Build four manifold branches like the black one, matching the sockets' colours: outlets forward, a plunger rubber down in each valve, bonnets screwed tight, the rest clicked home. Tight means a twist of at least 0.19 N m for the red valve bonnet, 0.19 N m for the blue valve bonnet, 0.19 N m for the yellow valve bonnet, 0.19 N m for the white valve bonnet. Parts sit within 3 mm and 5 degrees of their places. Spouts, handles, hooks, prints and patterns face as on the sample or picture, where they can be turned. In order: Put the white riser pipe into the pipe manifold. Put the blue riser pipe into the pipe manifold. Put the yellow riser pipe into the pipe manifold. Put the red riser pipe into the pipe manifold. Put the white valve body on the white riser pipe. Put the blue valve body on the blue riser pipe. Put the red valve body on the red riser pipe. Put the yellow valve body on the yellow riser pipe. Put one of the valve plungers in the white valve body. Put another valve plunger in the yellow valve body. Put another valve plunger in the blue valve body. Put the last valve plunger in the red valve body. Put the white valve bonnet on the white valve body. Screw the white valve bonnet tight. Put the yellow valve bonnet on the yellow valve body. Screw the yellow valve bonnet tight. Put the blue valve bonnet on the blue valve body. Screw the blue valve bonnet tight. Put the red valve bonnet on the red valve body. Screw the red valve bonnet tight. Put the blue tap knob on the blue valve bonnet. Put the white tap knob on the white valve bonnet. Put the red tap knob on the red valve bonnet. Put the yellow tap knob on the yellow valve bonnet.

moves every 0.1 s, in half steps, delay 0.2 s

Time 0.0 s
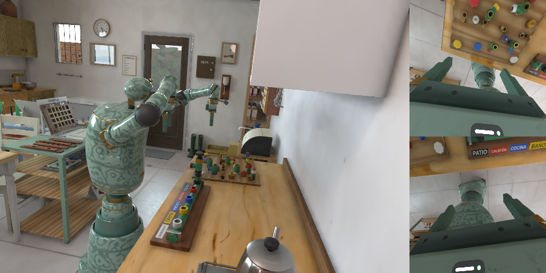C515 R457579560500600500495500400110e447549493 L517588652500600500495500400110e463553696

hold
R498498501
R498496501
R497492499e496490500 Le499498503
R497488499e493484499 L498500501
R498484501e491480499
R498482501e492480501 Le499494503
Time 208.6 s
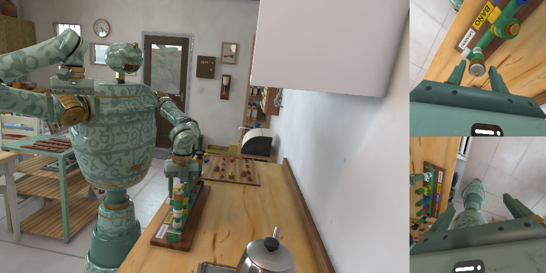C515 R402549441500600500409500458110e342528420 L485614454500600500596500528053e485567526

Le507488501
Le512476502
Le512470502
Le512466502
hold
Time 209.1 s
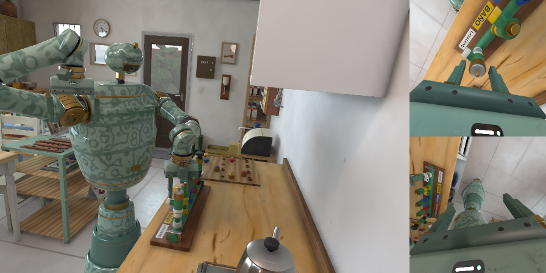C515 R402549441500600500409500458110e342528420 L484614454500600500596500528053e487563526

hold
hold
L500500500500452500500e502488499
L500500500500406500500
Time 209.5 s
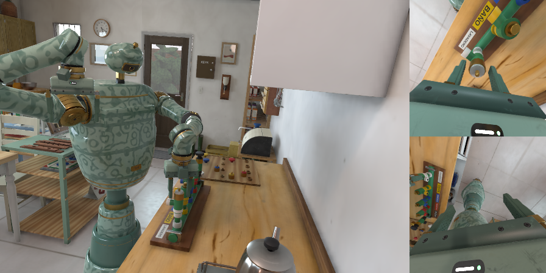C515 R402549441500600500409500458110e342528420 L485614454500600500596500528053e488560527

L499498503502394499500
L499498503502392499500
L498498501500392500500
L500500500500390500500
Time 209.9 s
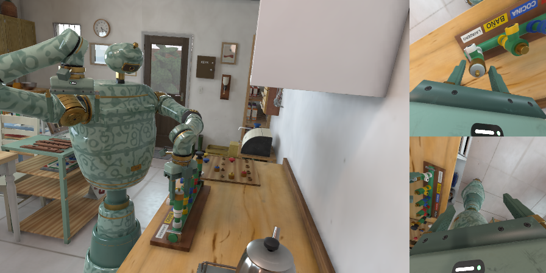C515 R402549441500600500409500458110e342528420 L485614454500600501559499581053e488557526

L500500500500390500500e499478498
L498498501500392500500
L499498503500392500500
L499500503501392502500
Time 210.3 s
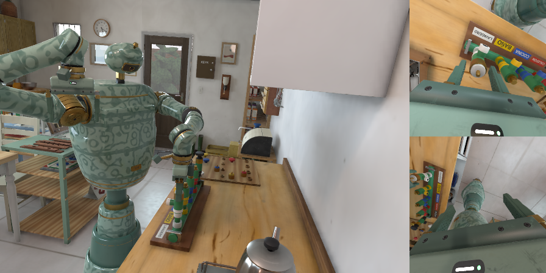C515 R402549441500600500409500458110e342528420 L485614454500600500479500598053e489553526

L500498500501392502500
L500494500502400499500e494474496
L498474501502438499500
L502454506500478500500
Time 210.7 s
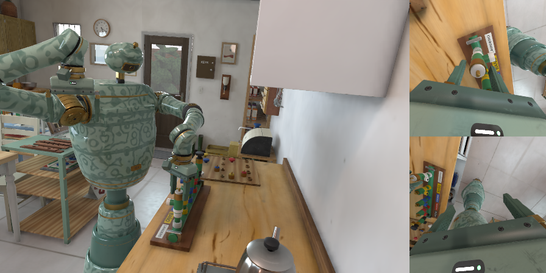C515 R402549441500600500409500458110e342528420 L484614454499600500414499551053e488549526

L516454524500492500500
L530466546500492500500
L545488568501490502500
L556506583501488502500
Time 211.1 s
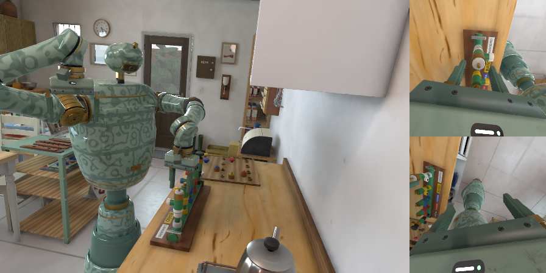C515 R402549441500600500409500458110e342528420 L487606457500600500405500532053e494542531

L560516588500488500500
L560518588500488500500
L560520588501488502500
L558520589503486501500
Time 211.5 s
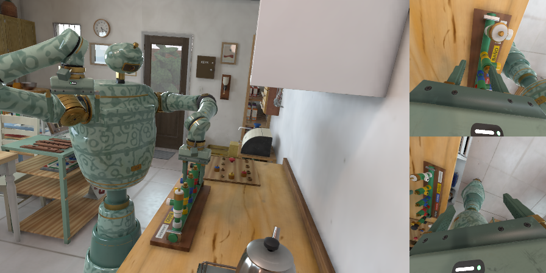C515 R402549441500600500409500458110e342528420 L499607475500600500403500523053e508541549

L556518589502486499500
L554516588502488499500
L553518591500486500500e523498588
L553518591500486500500e518504586
